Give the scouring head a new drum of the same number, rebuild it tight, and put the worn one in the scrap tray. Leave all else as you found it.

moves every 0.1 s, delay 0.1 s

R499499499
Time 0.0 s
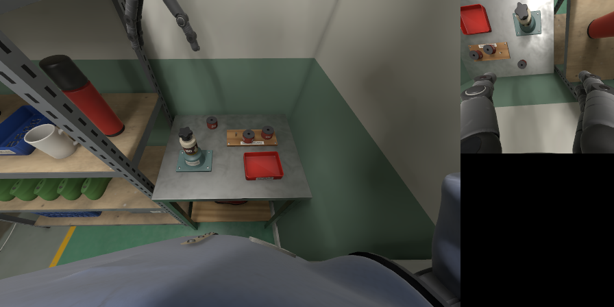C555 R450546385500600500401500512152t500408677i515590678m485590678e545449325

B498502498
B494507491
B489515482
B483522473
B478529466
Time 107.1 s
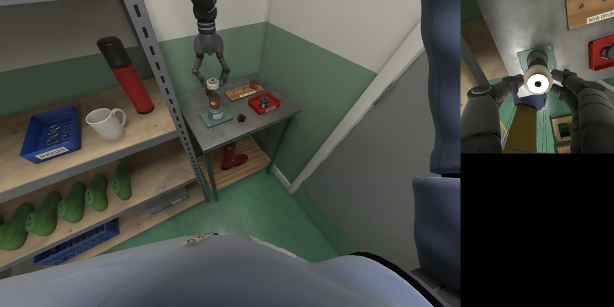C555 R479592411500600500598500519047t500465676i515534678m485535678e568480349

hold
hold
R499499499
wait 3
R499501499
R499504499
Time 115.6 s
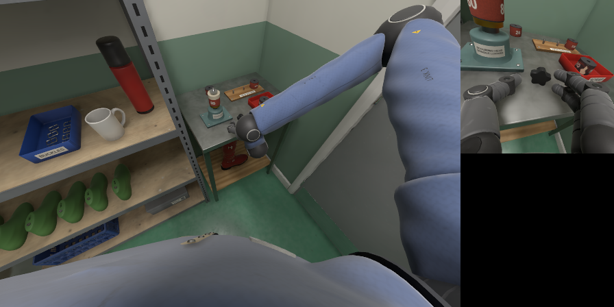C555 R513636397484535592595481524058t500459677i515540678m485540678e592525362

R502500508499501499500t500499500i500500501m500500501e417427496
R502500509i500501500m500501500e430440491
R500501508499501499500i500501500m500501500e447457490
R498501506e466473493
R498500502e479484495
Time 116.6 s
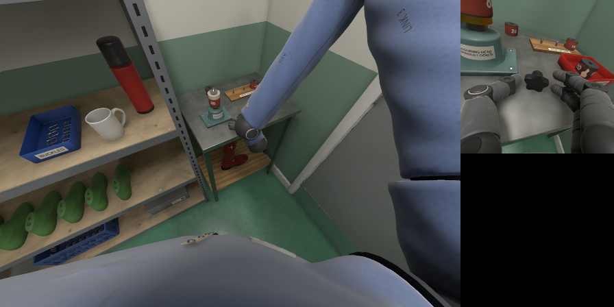C555 R514637403485536592595481523057t500460676i515539678m485539678e563499359

hold
hold
R498499496
hold
hold
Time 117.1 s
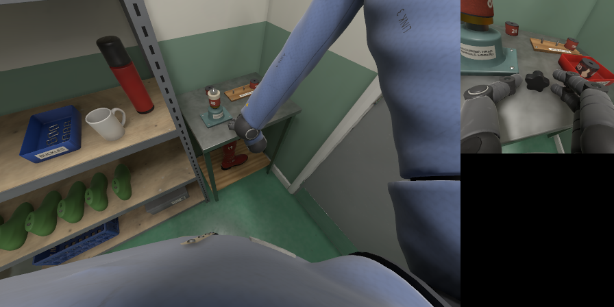C555 R514637402485536592595481523057t500460676i515539678m485539678e565501359

hold
Rt500501500
Rt500505500i500495500m500495500
hold
Rt500505500
Rt500505500i500495500m500496500
Rt500505500i500496500m500496500
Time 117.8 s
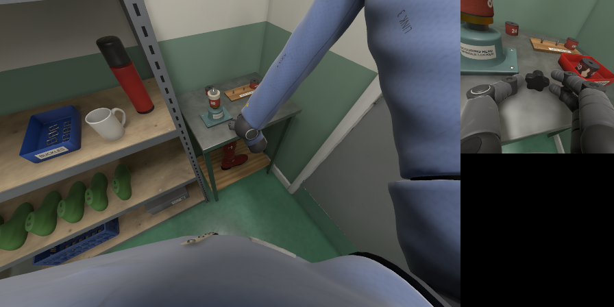C555 R514637402485536592595481523048t500465676i515535678m485535678e565501359

Rt500505500i500496500m500496500
Rt500505500i500496500m500496500
Rt500505500i500496500m500496500
Rt500499500i500496500m500501500
Ri500496500
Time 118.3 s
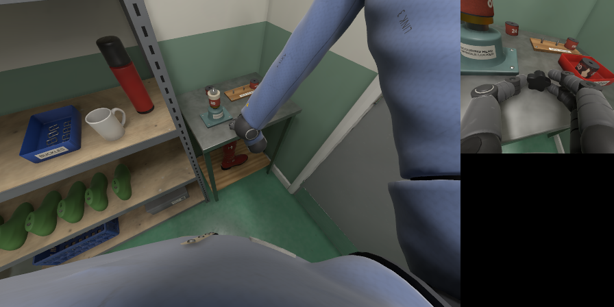C555 R514637402485536592595481523038t500470677i515529678m485531678e565501359

Rt500506498i500497499m500495499
Rt500518495i500491497m500487497
Rt500519494i500490497m500487497
Rt500519494i500488496m500486496
Rt500519493i500487496m500484495
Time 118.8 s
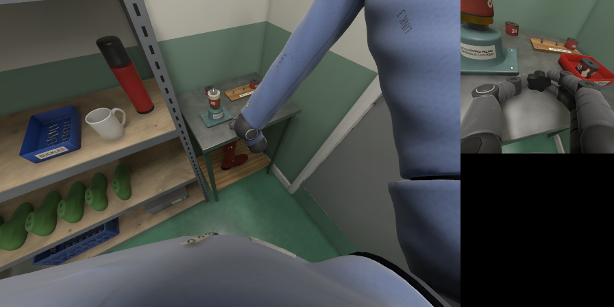C555 R514637402485536592595481523034t500472676i515527678m485531678e565501359

hold
hold
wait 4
R498491497e512496498
R498483497e526495496
R499482496t500519493i500485495m500483495e524491494
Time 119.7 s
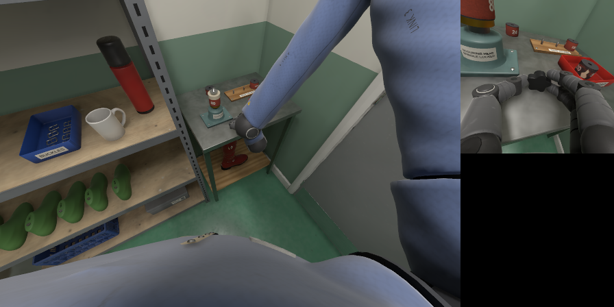C555 R514634402485536592595481523034t500473676i515527677m485531678e573501359

R498485496t500521493i500484495m500482495e514491494
R497489497e511494496
R497494497e507497498
Rt500518494i500487496m500484496e502498499
hold
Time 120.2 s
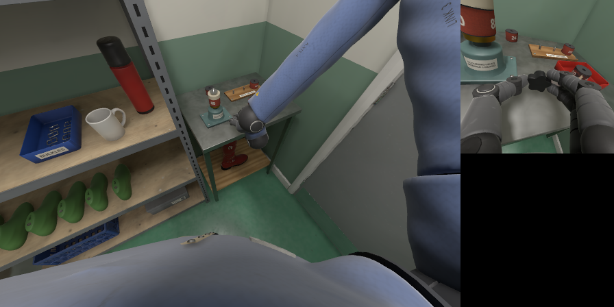C555 R514630402485536592595481523034t500473676i515527677m485531678e581501358

hold
hold
R498491498495501501500
R498484499491501502500
R495478499488501502500t500519493i500485496m500482495e509447472
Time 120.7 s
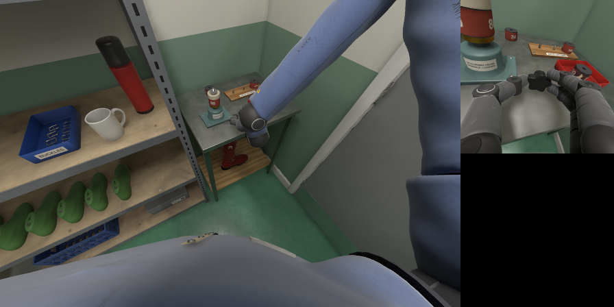C555 R514627402485541590596484523034t500473676i515527677m485531678e577489353

R493477499484502503500t500522492i500483495m500480494e543469474
R493474501481502504500t500525490i500481494m500478493e560479473
R492472503480502504500t500526489i500480493m500477492e559487475
R490472503481502503500e552497480
R488472504481503503500e546507487
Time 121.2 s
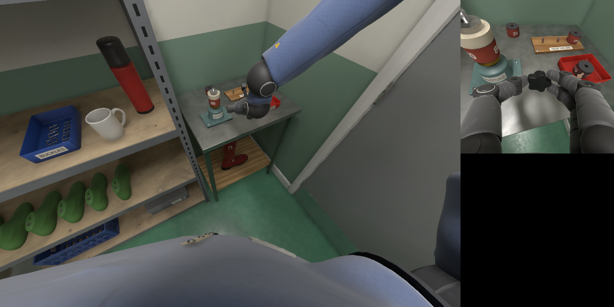C555 R510615403485566574597496523033t500473676i515527677m485530678e599477341

R487474505481503503500t500523491i500482494m500479493e533505490
R487475506481504503500t500524491i500481494m500478493e516497491
R486476505481504502500t500525490i500480493m500477493e503492493
R484476505481504502500e496492496
R484477505481504502500
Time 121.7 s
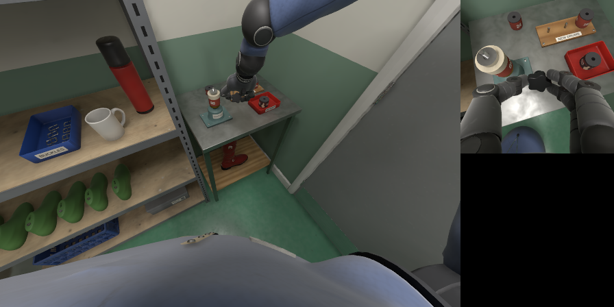C555 R503604405486586549599507515033t500473676i515527677m485530678e605475337

R483478506481505501500
R483480506481505501500
R481481507481505500500t500522491i500482494m500479493
R481482507482505500500t500525490i500480493m500477492
R479482506482505500500
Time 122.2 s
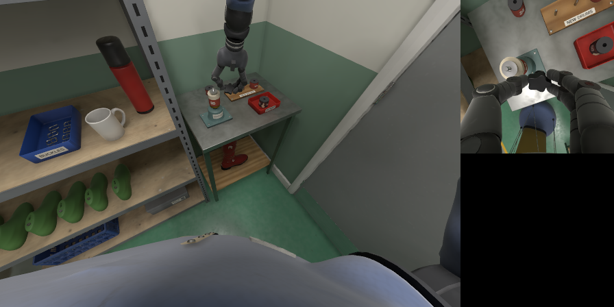C555 R495594407488598518599512503033t500473676i515527677m485530678e595474340

R479483506482505499500t500520493i500485495m500481494
R479484507482505499500t500517494i500487495m500483495
R478487507482505498500t500520493i500484495m500481494
R476489508481506498500t500519494i500485496m500482495
R476494507482505498500t500521492i500483495m500480494
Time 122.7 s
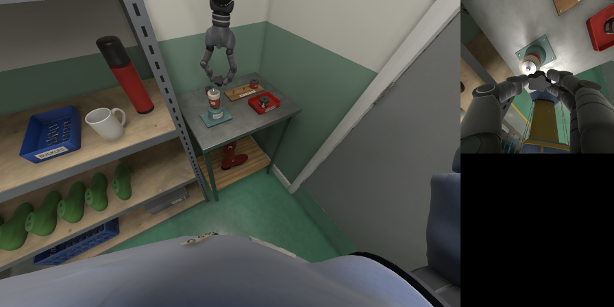C555 R484586410490599486599509490033t500473676i515527677m485530678e573476346

R480503506483505497500t500524491i500481494m500478493e438513512
R486509504486504497500t500526490i500480493m500477493e444511508
R492509501492502498500e465509505
R498505499e487506503
R501502498500500500500e496505502
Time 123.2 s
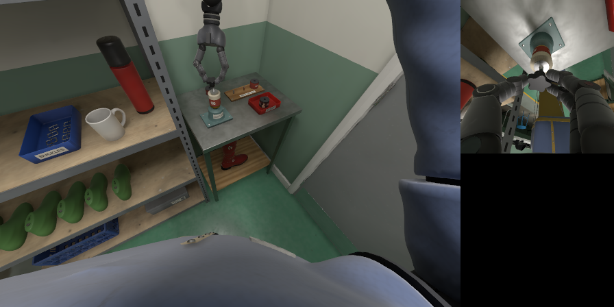C555 R478590412492594467599503484033t500473676i515527677m485530678e553480349

Rt500520493i500485495m500482494
Rt500517494i500487496m500484495
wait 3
R499499499
hold
R500499500
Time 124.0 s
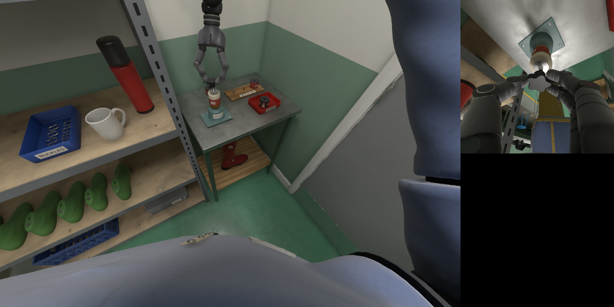C555 R478590412492594467599503484033t500473676i515527678m485530678e553480350

hold
hold
R499500499
R500501499
R501503500
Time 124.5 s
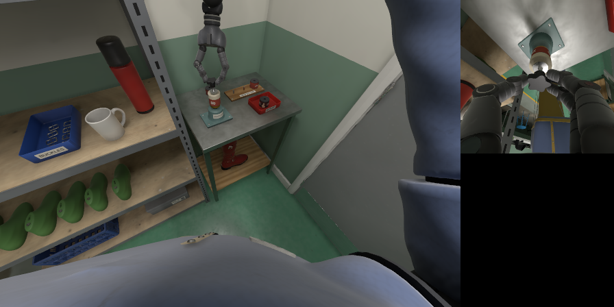C555 R479590412492594467599503484033t500473676i515527678m485530678e553481350

R501503500
R501502499
R500501499
hold
hold
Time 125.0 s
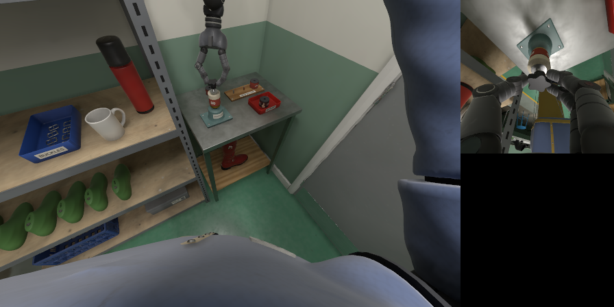C555 R479592413492594467599503484033t500473676i515527678m485530678e554482350

hold
R498501498
R498504498
R499506499
R499505499
R499502499
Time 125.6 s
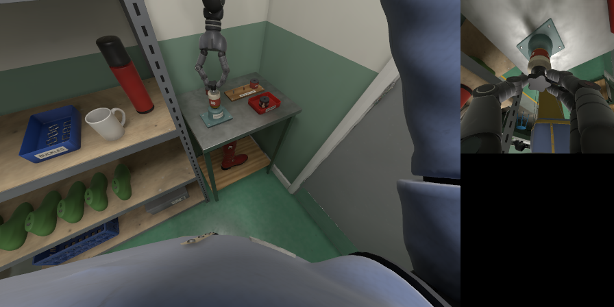C555 R479594412492594467599503484033t500473676i515527678m485531678e554483351

Rt500519494i500485495m500482495
Rt500518494i500486495m500483495
Rt500519494i500485495m500482495
R499500499500502500500t500523491i500482494m500479493
R499500499500508500500t500525490i500480493m500477492
R500500499500515500500
R501500499500518500500
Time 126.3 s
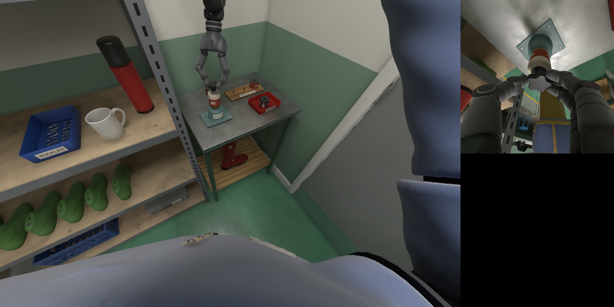C555 R479594413489594468597503476033t500473676i515527677m485530678e560485352

R501500499500519500500
R500500499500520500500
R500500499500518500500
R499500499500512500500
Rt500522492i500482494m500479493
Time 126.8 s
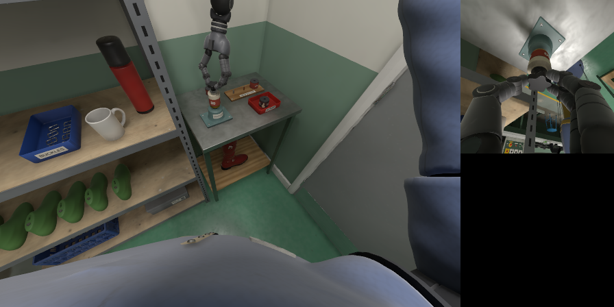C555 R480594413480594473584503446033t500473676i515526677m485530678e574492355

Rt500525490i500480493m500477492
R498500499
Rt500519493i500485495m500482494
Rt500506499i500495499m500494499
R498500499501499499500t500499500i500501500m500501500
R498500498505499497500t500498500i500502500m500502500
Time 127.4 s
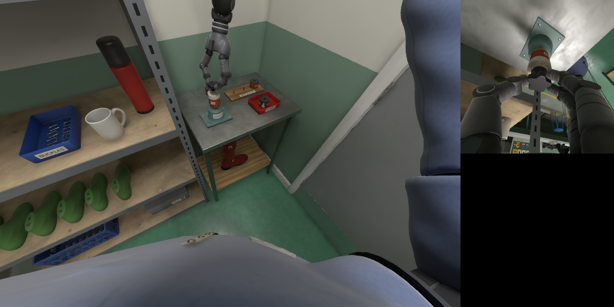C555 R480594413479594474583503445034t500472676i515527677m485531678e574492355

R497499496509498494500t500497500i500503500m500503500
R496498495512498491500t500496500i500504500m500503500
R496497494513497490500t500488500i500510500m500509500
R496497494513497490500t500490500i500510500m500506500
R497498495512496490500m500503500
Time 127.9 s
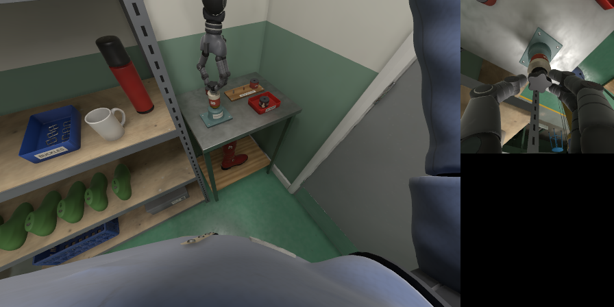C555 R479594411492599491586502448050t500464676i515535678m485538678e570483351

R498498497508487494500i500503500
R498499499504476498500
R500499499501462500500
R500499498500452500500
R499498498500447500500
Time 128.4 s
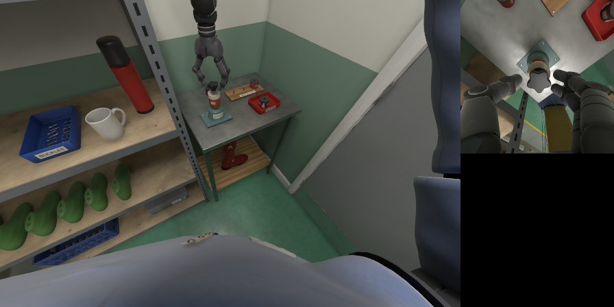C555 R479594411500600500599500488057t500460676i515540678m485539678e565475346

R498498499500446500500e484481488
R499499499500452500500
R500498499500460500500
R500499499500475500500
hold
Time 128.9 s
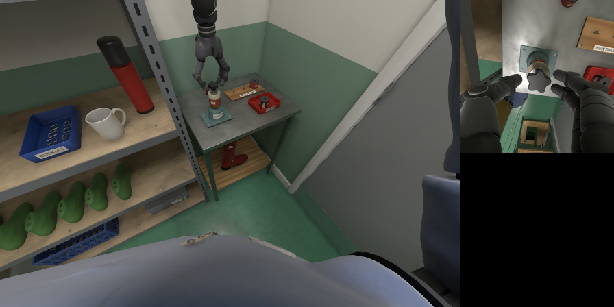C555 R479594411500600500575500566057t500459676i515540678m485539678e559467341

hold
hold
Rt500505500i500496500m500495500
hold
Ri500496500
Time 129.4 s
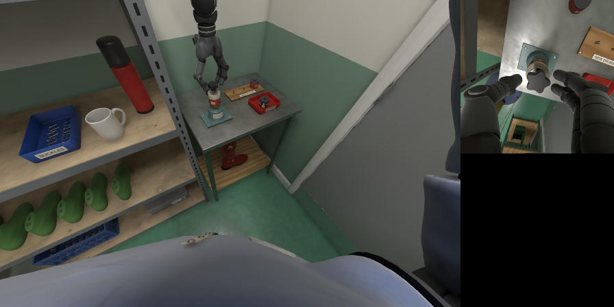C555 R479594411500600500573500569054t500461676i515538678m485537678e559467341

Rt500505500i500496500m500495500
Rt500505500i500496500m500495500
Ri500496500
Rt500504500i500496500m500496500
Rt500504500i500496500m500496500
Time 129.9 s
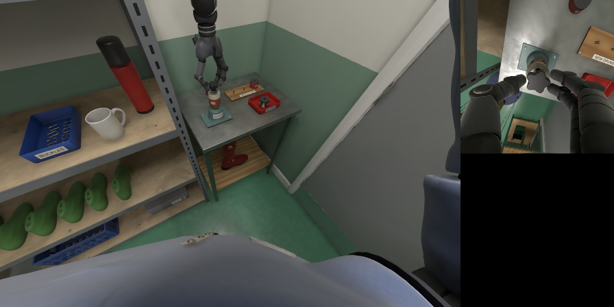C555 R479594411500600500573500569041t500468676i515532678m485531678e559467341

Rt500504500i500496500m500495500
Rt500499500i500496500m500501500
Ri500496501m500501500
Ri500496501
Rt500501500i500501500m500499500
Rt500508498i500496498m500494498
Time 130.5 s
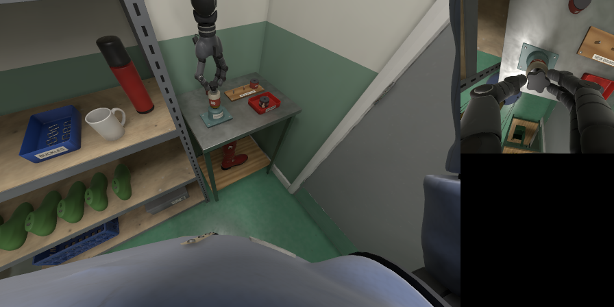C555 R479594411500600500573500569036t500470676i515527678m485529678e559467341

Rt500514496i500491497m500489497
Rt500514496i500490497m500489497
R499499499500505500500t500516495i500488497m500487497
R499499499500518500500t500518494i500486496m500485496
R499499499500532500500t500519494
R499499499500544500500t500520493i500484495m500483495
R499499499500551500500t500523491i500482494m500481494
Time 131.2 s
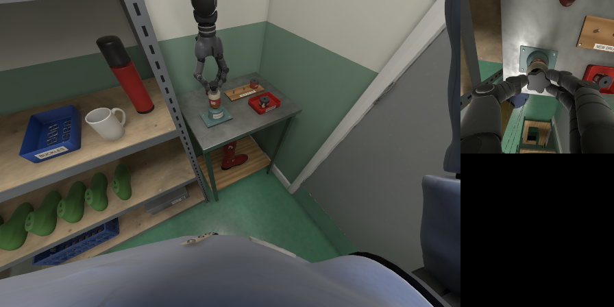C555 R479594411500600500591500542033t500472676i515526678m485528678e562471344

R498499499500553499500t500525490i500480493m500479493
R498499498500553499500t500527489i500479493m500478493
R498499498500554500500
R498499498500554500500e507519511
R498499498500553500500
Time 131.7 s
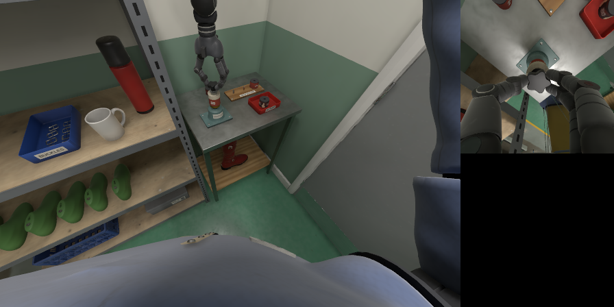C555 R479594411500600500586500449032t500472676i515526678m485528678e568481350

R497499498500553499500
R497499498500552500500
R497499498500551500500
R497499498500551500500e503517508
R496499498500550500500
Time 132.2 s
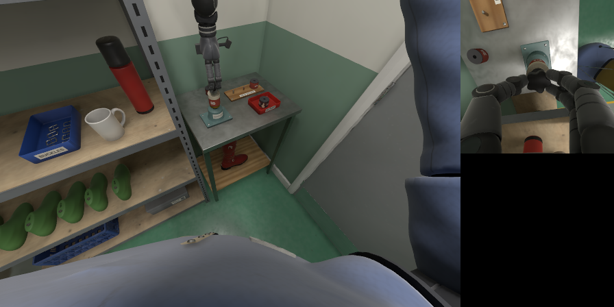C555 R480594411500600500509500400032t500472676i515526678m485528678e571490354

R496499498501550499500
R496499498500550500500
R496499499500549500500e501514506
R496499499500546500500e497499500
R496499499501545500500e496496499
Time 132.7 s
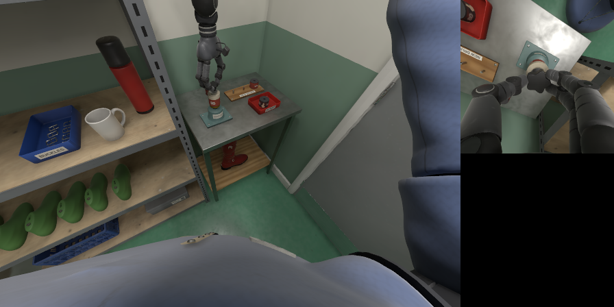C555 R480594411500600499428500431032t500472676i515525678m485527678e572495356

R496499499501544500500
R497499500500545500500e498502501
R497499500500544500500e497498500
R497499500501544500500
R497499500501545500500e500507503
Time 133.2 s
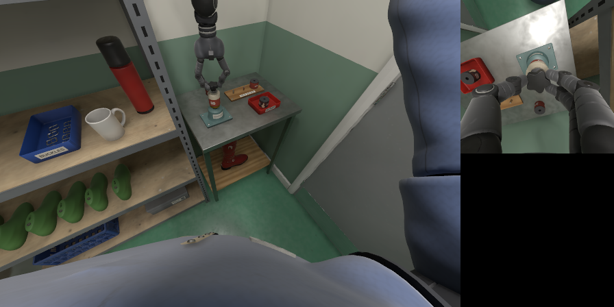C555 R480594411500600500400500504032t500471676i515525678m485527678e573496357

R497499500500545500500e497498499
R497499500500545500500
R498499500501544500500e499504502
R498499500500544500500e497494498
R498499500500541500500e492479492
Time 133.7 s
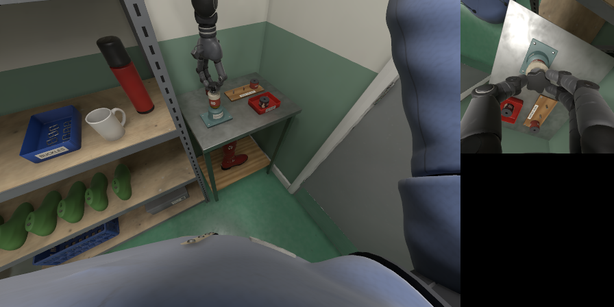C555 R480594410500600500434500575032t500471676i515525677m485527678e573495356

R498499500500535500500e490475489
R499499500501521500500
hold
R499499500500501500500
hold
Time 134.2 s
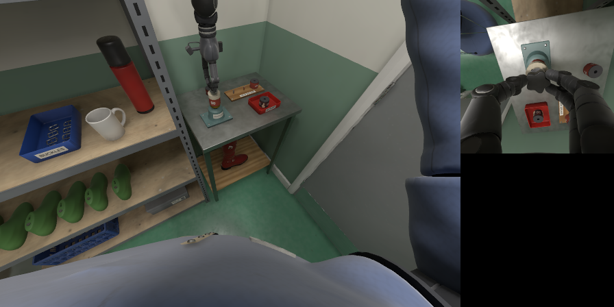C555 R479594411500600500470500595032t500471676i515525677m485527678e571488354

Rt500521492i500485495m500484495e496498500
Rt500507498i500495499m500495499
R499499500500498500500t500499500i500501500m500501500e495492497
Rt500498500i500502500m500502500e494490495
R499499499500498500500t500498500i500503500m500503500
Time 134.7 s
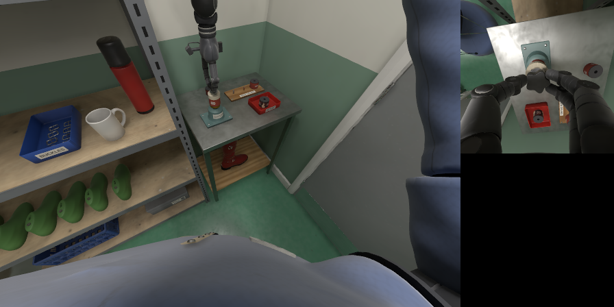C555 R479594411500600500469500595035t500469676i515526678m485528678e569485352

R500499499500496500500t500497500i500504500m500504500e496495498
R499499499500492500500t500490500i500513500m500511500
R499498499501484500500t500491500i500511500m500509500
R499499499500474500500t500494500e497500500
R499498500500462500500t500499500i500503500m500502500
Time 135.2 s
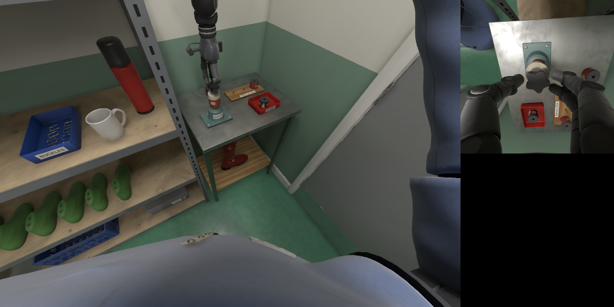C555 R480594411500600500453500588055t500460676i515537678m485538678e569482350

R499499500500452500500
R499499499500448500500e489484491
R499498499500447500500
R499498499500446500500
R499499500500446500500e486483490
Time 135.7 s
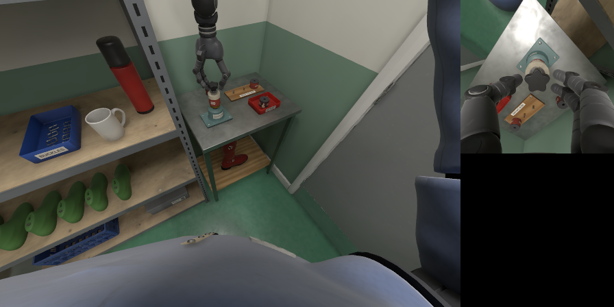C555 R480594411500600500402500520056t500460676i515539678m485539678e564474346

R499500500500446500500
R499498500500445500500e484482487
R499498499500444500500
R498498499500443500500e482483487
R498498499500443500500
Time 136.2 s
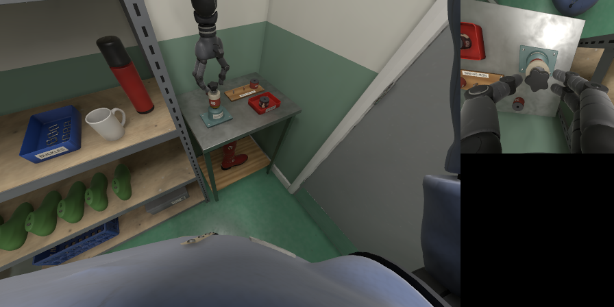C555 R480594411500600499430500429056t500460676i515539678m485539678e555464338

R498499499500444500500e480484486
R499499499500444501500
R499498499500443501500e479486486
R499498499500444500500
R499499499500444500500
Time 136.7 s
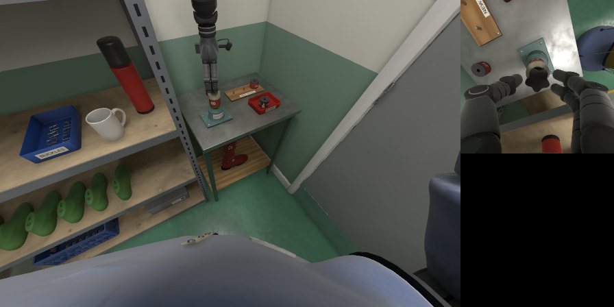C555 R479594411500600500525500403056t500460676i515539678m485539678e544455330

R499499499500444501500e478491487
R499499499500443501500
R499498499500446500500
R499498498500450500500e484497493
R499499499500451501500e494500498
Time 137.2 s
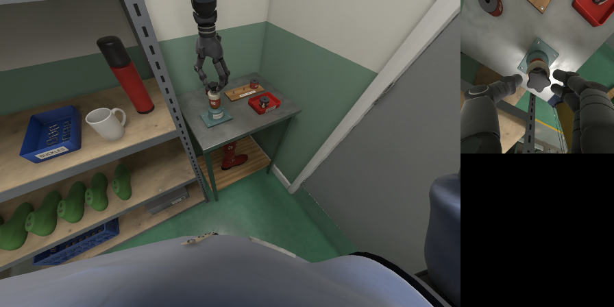C555 R479594411501600500595499468056t500460676i515539678m485539678e533450323

R500499499500451501500e500502502
R500499499500452500500e503503504
R500499499500457500500e508504507
R499499499500466500500e512506509
R500499499500480500500
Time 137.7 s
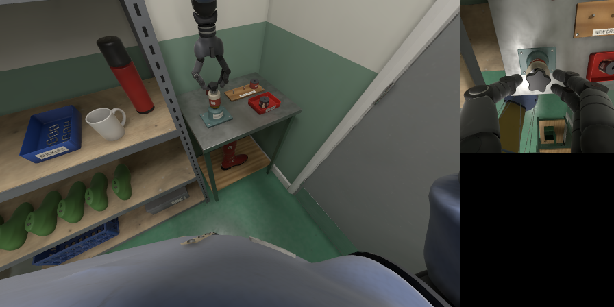C555 R479594411500600500587500548056t500460676i515539678m485539678e535450324

R499499498
hold
hold
Rt500505500i500495500m500495500
hold
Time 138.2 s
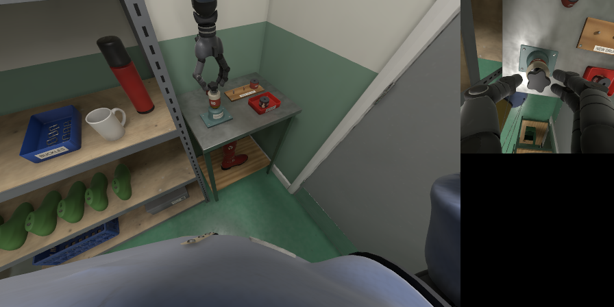C555 R479594411500600500581500558056t500460676i515539678m485539678e536450324

hold
Rt500505500i500495500m500495500
Rt500505500i500495500m500495500
hold
Rt500505500i500496500m500496500
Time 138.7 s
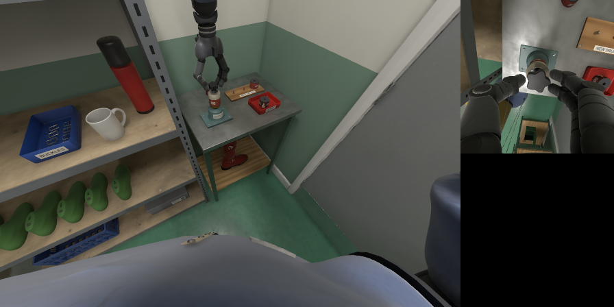C555 R479594411500600500581500558041t500468676i515531678m485531678e536450324

Rt500505500i500496500m500496500
Rt500499500i500496500m500495500
Rt500499500i500499500m500501500
Rt500511497i500493498m500492498
Rt500523492i500486495m500485495
R499499499500503500500t500530488i500480493m500479493e506505506
R499499500501515500500i500480493m500479493e522512516
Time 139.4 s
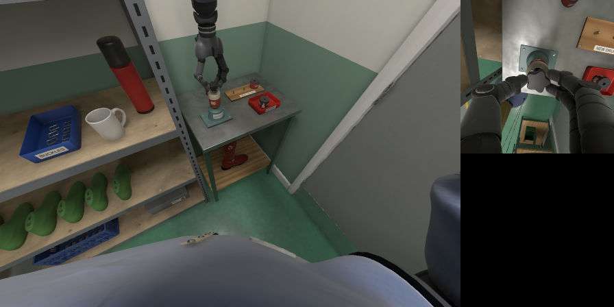C555 R479594411500600500582500558033t500472676i515527677m485528678e537451324

R500499500501530500500i500479493m500478493e535519525
R500499500500544500500
R500499500500552500500t500527489
R499499499500557500500m500479493
R499499499500557500500
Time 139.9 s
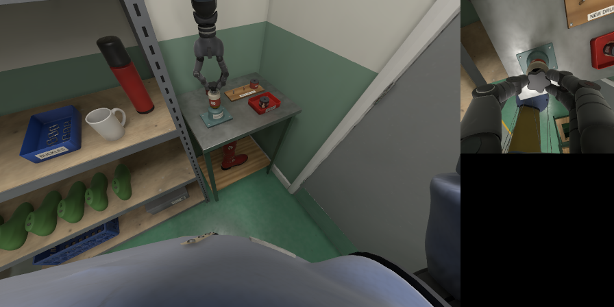C555 R479594411500600500600500493032t500472676i515526677m485527678e552459335

R499499499500556500500
R499499498500557500500
R499499498500555500500e513521516
R499499498500555499500
R499499498500554499500
